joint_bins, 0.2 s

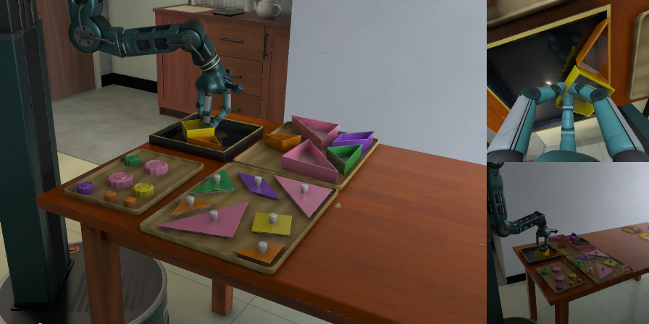R joints 11 -4 104 14 -67 154, 397 -43 62, -9 -4 -100, -97 -23 10, 0, tips 0 -11 152, 5 3 151, -6 3 151. Torso joints 749. Base. Camera 387 -1366 530, 7 91 -40, 100 -6 4

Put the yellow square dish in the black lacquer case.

128 128 124 128 132 127 34 128 128 128 128 128 128 128 128 128 128 128 128 128
